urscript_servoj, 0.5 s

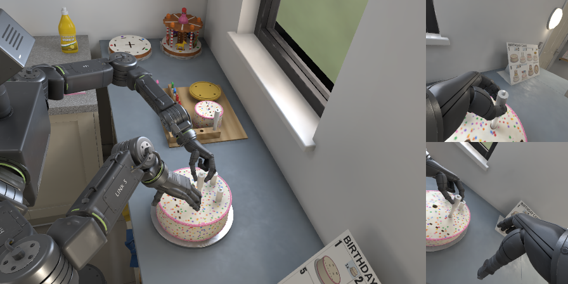R joints 133 56 -114 128 80 -73 73, 462 -181 1181, 0 0 -100, 100 0 0, 81, tips 13 -10 103, 18 89 104, 3 90 105, -11 90 102, -24 88 86. L joints 81 39 -88 102 68 -30 81, 557 -25 1088, -12 -76 -64, -99 16 0, 16, tips 13 -24 104, 20 -53 105, 6 -53 105, -9 -35 48, -18 -35 43. Torso joints 783. Base. Camera 371 -753 1909, 20 72 -67, 98 -16 12
servoj([2.3218, 0.9771, -1.9959, 2.2379, 1.4005, -1.2687, 1.2763]) # right
rq_move(0) # right
set_thumb([0.013, -0.010, 0.103]) # right
set_index([0.018, 0.089, 0.104]) # right
set_middle([0.003, 0.090, 0.105]) # right
set_ring([-0.011, 0.090, 0.102]) # right
set_little([-0.024, 0.088, 0.086]) # right
servoj([1.4208, 0.6767, -1.5359, 1.7807, 1.1855, -0.5164, 1.4092]) # left
rq_move(203) # left
set_thumb([0.013, -0.024, 0.104]) # left
set_index([0.020, -0.053, 0.105]) # left
set_middle([0.006, -0.053, 0.105]) # left
set_ring([-0.009, -0.035, 0.048]) # left
set_little([-0.018, -0.035, 0.043]) # left
set_torso([0.783])
set_base([0.000, 0.000, 0.0000])

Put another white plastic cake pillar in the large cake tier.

servoj([1.3933, 0.6745, -1.5416, 1.7723, 1.1584, -0.4989, 1.4099]) # left
rq_move(250) # left
set_thumb([0.014, -0.031, 0.102]) # left
set_index([0.019, -0.050, 0.104]) # left
set_middle([0.005, -0.050, 0.104]) # left
set_base([0.000, 0.000, -0.0002])
